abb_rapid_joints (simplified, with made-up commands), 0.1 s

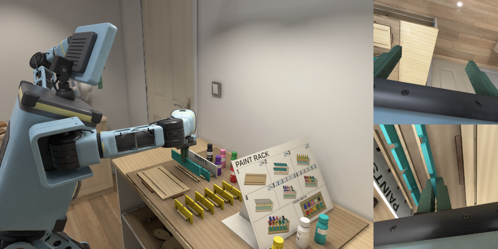R joints 117 15 -100 69 -84 82 -36, 589 -78 94, -1 0 -100, -100 -1 1, 5. L joints 22 127 45 113 -38 105 -133, 303 309 445, 0 0 -100, 0 100 0, 110. Torso joints 423. Base. Camera -34 -1067 651, 52 80 -30, 84 -55 -1
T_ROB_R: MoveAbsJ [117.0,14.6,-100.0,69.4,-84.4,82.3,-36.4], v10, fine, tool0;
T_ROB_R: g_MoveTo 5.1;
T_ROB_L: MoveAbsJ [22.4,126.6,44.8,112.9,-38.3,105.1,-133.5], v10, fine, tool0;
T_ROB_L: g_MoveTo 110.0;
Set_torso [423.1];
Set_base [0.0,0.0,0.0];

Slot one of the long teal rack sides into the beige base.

T_ROB_R: MoveAbsJ [117.9,17.6,-99.4,77.6,-82.8,84.0,-31.5], v400, fine, tool0;
T_ROB_R: g_MoveTo 0.0;
Set_base [0.0,-0.1,0.0];
